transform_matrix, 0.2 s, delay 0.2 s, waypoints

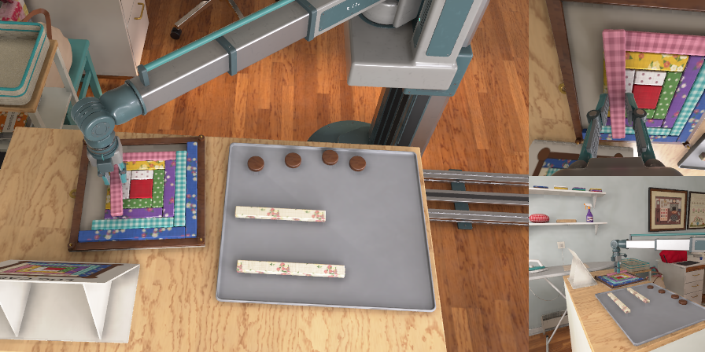R 731 538 61, 0 0 -100, -98 -19 0, 27. Camera 373 1256 1220, -1 -54 -84, -100 -3 3
matrix: 0.192 -0.981 -0.002 0.731 -0.981 -0.192 -0.002 0.538 0.001 0.003 -1.000 0.061; gripper: 0.027

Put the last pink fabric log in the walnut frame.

matrix: 0.091 -0.996 -0.002 0.776 -0.996 -0.091 0.002 0.534 -0.003 0.002 -1.000 0.060; gripper: 0.017
